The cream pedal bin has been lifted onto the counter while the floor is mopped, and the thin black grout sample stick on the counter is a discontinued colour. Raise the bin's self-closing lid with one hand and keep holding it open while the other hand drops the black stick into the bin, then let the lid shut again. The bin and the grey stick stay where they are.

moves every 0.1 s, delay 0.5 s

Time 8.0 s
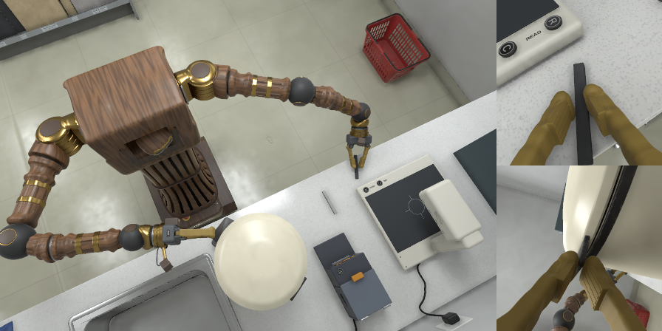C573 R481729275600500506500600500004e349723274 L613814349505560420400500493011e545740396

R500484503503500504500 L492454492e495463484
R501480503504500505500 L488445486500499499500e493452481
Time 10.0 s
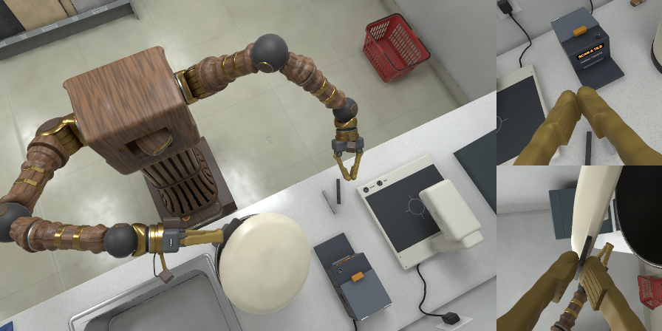C573 R488697270597522506477593530004e359697283 L584750319515555418402501482000e514676387

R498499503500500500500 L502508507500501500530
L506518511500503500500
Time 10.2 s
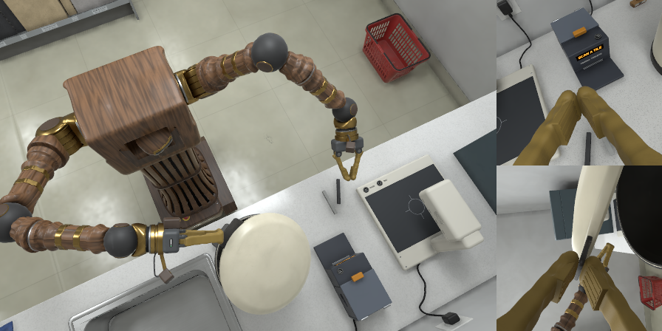C573 R488696270597522506477593530004e359697283 L584750319515554417402501482000e514676387

L511532517501505500500
L514543519501507500500
L514553519501508500500
L513559516501509500500e540556487
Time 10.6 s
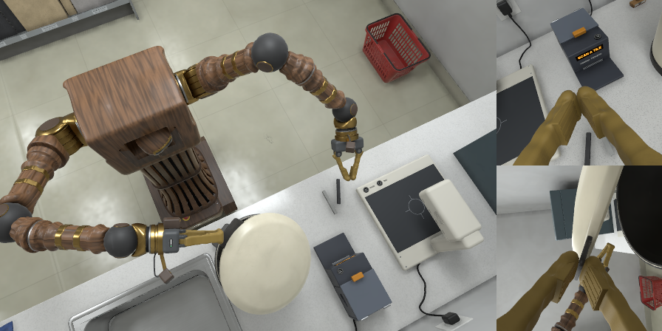C573 R488696270597522506478593530004e359697283 L584750319515554417402501482000e514676387

L510562513501509500500
L508564509502508500500
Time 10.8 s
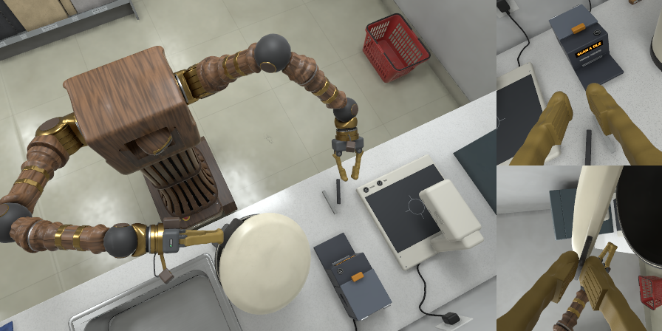C573 R488696270597522506477593530004e359697283 L584753320514554417401500483016e516677388

L505564506501508500500
L503563504501508500500
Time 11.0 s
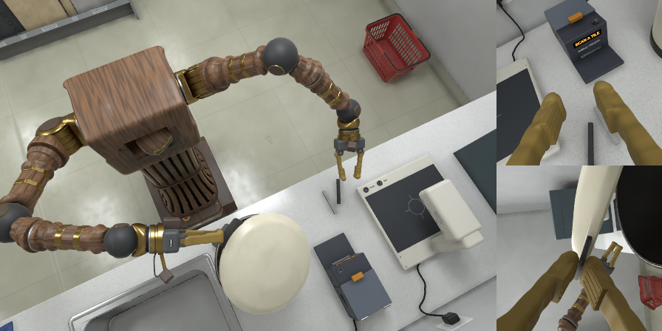C573 R488696270597522506477593530004e359697283 L588762323510555417401500489030e521682389

L501561501501506500500e518567480
L501556499e512563479
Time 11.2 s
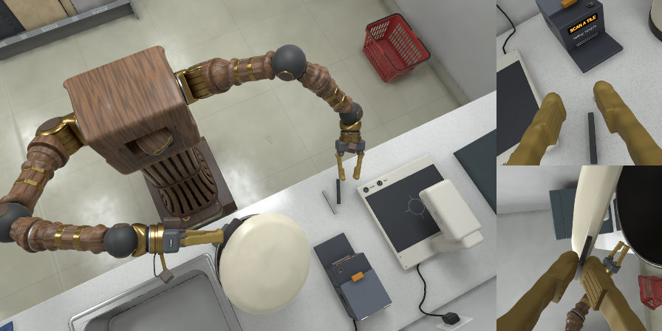C573 R488696270597522506477593530004e359697283 L590772325505556417400500494030e528690389

L499545498e507553480
L498534498
